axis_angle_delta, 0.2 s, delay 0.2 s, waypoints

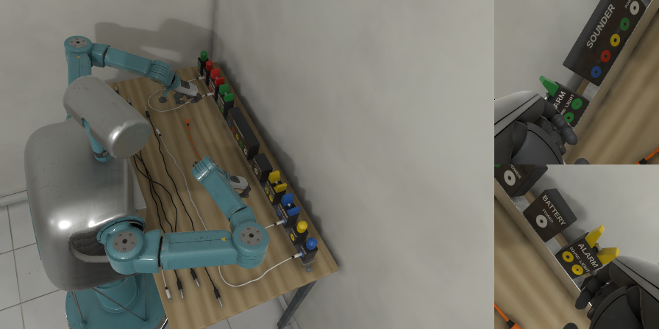R 464 -85 119, 0 -21 -98, 100 1 0, 11, tips 18 28 106, 18 65 108, 7 44 74. L 465 403 120, 4 20 -98, -98 17 0, 11, tips 18 -29 106, 17 -66 108, 6 -44 74. Base. Camera 79 -700 1295, 33 50 -80, 90 -41 11

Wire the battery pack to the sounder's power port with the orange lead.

right position: 0.1 0.0 -9.0; rotation: 0.39 -0.03 0.92 0.8; thumb: 0.0 0.0 0.0; index: 0.0 0.0 -0.1; middle: 0.0 0.0 0.0
left position: -0.1 0.1 -9.1; rotation: -0.23 -0.06 -0.97 0.4; gripper: 1.0; thumb: 0.0 0.0 0.0; index: 0.0 0.0 0.0; middle: 0.0 0.0 0.0
base: 0.0 0.1 0.0
